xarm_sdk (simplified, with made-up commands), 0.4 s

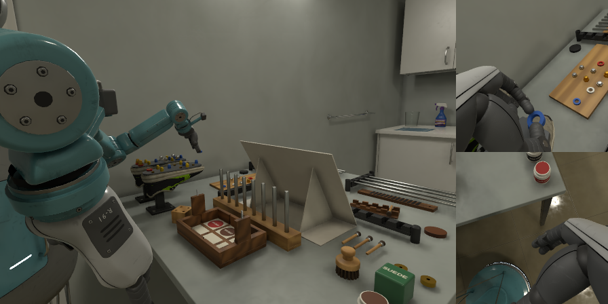R 412 -6 235, -72 23 -65, 69 19 -70, 96, tips 15 -12 123, 21 106 124, 4 106 125. L 120 759 216, 27 19 -95, 55 -83 -1, 8, tips 18 -31 106, 18 -62 108, 6 -45 63. Base. Camera 661 -188 416, -39 90 -18, 92 39 -4
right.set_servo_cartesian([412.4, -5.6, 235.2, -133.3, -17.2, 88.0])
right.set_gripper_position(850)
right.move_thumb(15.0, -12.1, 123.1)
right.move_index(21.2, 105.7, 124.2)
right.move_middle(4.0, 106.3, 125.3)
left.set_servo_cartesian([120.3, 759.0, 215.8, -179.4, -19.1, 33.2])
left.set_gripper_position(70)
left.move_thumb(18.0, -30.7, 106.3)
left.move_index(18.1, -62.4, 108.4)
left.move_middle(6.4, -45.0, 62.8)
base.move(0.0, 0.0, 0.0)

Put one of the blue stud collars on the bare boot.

right.set_servo_cartesian([412.6, -5.7, 234.7, -133.3, -17.2, 88.0])
right.move_thumb(15.0, -12.0, 123.1)
right.move_index(21.2, 105.6, 124.3)
left.set_servo_cartesian([104.9, 734.4, 196.6, -180.0, -24.0, 36.1])
left.set_gripper_position(0)
left.move_thumb(17.8, -38.7, 102.4)
left.move_index(19.7, -52.3, 103.5)
